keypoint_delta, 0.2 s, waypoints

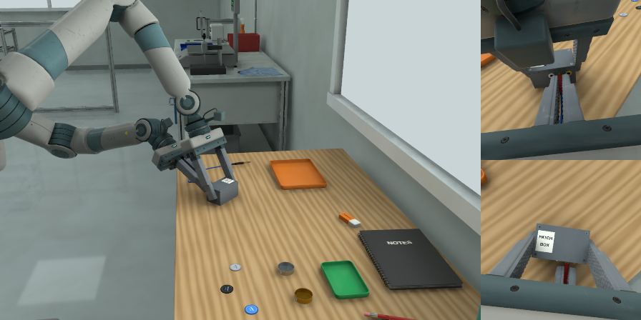R -51 550 1122, 37 89 -29, -61 0 -79, 80. L -97 546 1142, 70 46 -55, -62 0 -79, 6. Camera 578, 0 38 93, 100 0 0

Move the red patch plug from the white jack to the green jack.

R501500499494501491506500508 L498500501504499504496499494
